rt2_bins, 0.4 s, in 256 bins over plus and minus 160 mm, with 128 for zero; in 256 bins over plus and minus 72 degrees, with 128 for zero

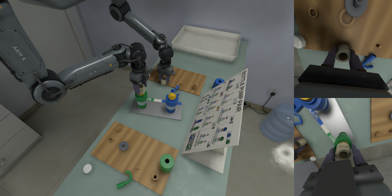R 203 57 166, 0 0 -100, -9 -100 0, 55. L 239 302 32, 0 0 -100, 100 -5 0, 42. Base. Camera 507 -407 724, -33 56 -76, 89 46 -4

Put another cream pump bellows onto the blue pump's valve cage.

0 130 125 161 128 128 128 106 133 123 158 128 128 128 188 128 128 128
